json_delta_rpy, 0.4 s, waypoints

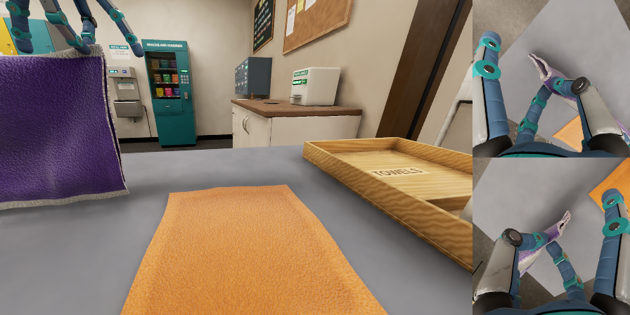R 532 -3 267, 22 -8 -97, -90 35 -24, 0, tips 0 -13 120, 76 0 122, 0 0 119, -76 0 122. L 610 231 268, 23 -8 -97, 90 -35 25, 0, tips 0 7 123, 76 0 122, 0 -7 123, -75 0 122. Base. Camera 158 -48 205, 80 -48 -37, -52 -86 0

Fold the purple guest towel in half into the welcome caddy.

{"right": {"position": {"x": 52.4, "y": -64.8, "z": 39.2}, "rotation": {"roll": -2.8, "pitch": -7.4, "yaw": 12.2}, "thumb": {"thumb_x": 0.0, "thumb_y": 25.5, "thumb_z": -19.4}, "index": {"index_x": 0.7, "index_y": 0.0, "index_z": -0.5}, "middle": {"middle_x": 0.0, "middle_y": -32.0, "middle_z": -37.0}, "ring": {"ring_x": 0.2, "ring_y": 0.0, "ring_z": 0.1}}, "left": {"position": {"x": 6.0, "y": -57.8, "z": 40.8}, "rotation": {"roll": -3.0, "pitch": -7.5, "yaw": 12.2}, "thumb": {"thumb_x": 0.0, "thumb_y": -31.0, "thumb_z": -27.6}, "index": {"index_x": 0.5, "index_y": 0.0, "index_z": -0.4}, "middle": {"middle_x": 0.0, "middle_y": 40.6, "middle_z": -46.4}, "ring": {"ring_x": -0.6, "ring_y": 0.0, "ring_z": -0.1}}, "base": {"forward": -0.2, "left": 0.0, "turn_left": 0.0}}
